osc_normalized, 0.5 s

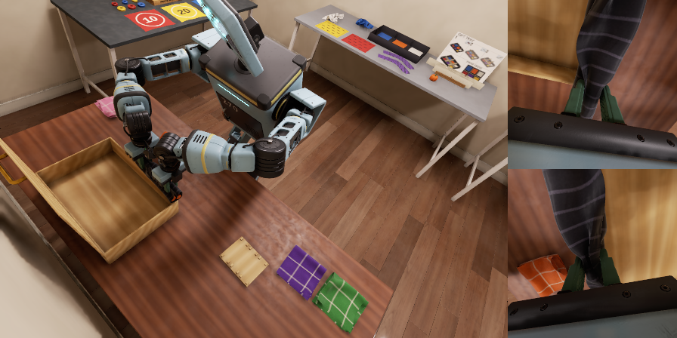R 537 -77 150, 0 -1 -100, 100 0 0, 23. L 537 68 151, 0 -1 -100, -100 -1 0, 25. Base. Camera 884 551 1005, -57 -29 -76, -63 75 19

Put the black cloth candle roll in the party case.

[0.000, 0.000, 0.000, 0.000, 0.000, 0.000, 0.70, 0.000, 0.000, 0.000, 0.000, 0.000, 0.000, 0.67, 0.049, -0.105, 0.002]
